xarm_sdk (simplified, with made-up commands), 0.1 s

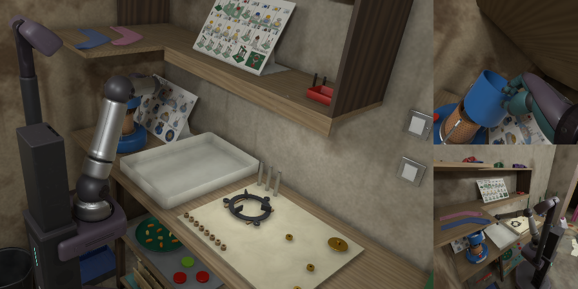R 489 466 330, 12 59 -79, 15 78 61, 1, tips 14 39 124, 24 55 125, 6 55 125, -10 42 56, -22 42 51. Base. Camera -429 -1100 1008, 62 64 -46, 75 -66 9
arm.set_servo_cartesian([489.3, 466.4, 330.4, 142.6, 0.2, 169.0])
arm.set_gripper_position(6)
arm.move_thumb(14.3, 39.2, 123.9)
arm.move_index(24.2, 54.7, 124.9)
arm.move_middle(6.2, 55.1, 125.3)
arm.move_ring(-10.1, 42.5, 56.1)
arm.move_little(-21.9, 42.1, 51.1)
base.move(0.0, 0.0, 0.0)

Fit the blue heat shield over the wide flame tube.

arm.set_servo_cartesian([480.1, 486.8, 308.5, 142.2, 0.1, 171.9])
arm.set_gripper_position(0)
arm.move_thumb(18.2, 59.1, 115.9)
arm.move_index(22.2, 46.5, 121.8)
arm.move_middle(5.4, 44.8, 119.5)
arm.move_ring(-10.2, 42.7, 55.8)
arm.move_little(-21.4, 41.7, 51.1)
